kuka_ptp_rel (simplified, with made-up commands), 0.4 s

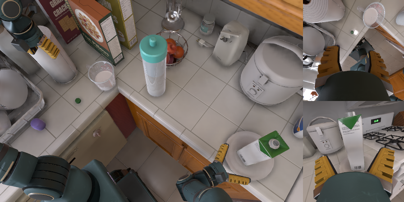R joints -13 46 -10 134 20 -92 -13, 574 -171 1089, 97 -24 0, -24 -97 0, 87. L joints -38 -28 -53 101 -41 91 21, 280 510 1293, 0 0 -100, 57 -82 0, 60. Torso joints 186. Camera 310 -79 1845, 22 34 -91, 77 -63 -5

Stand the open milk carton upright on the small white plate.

END
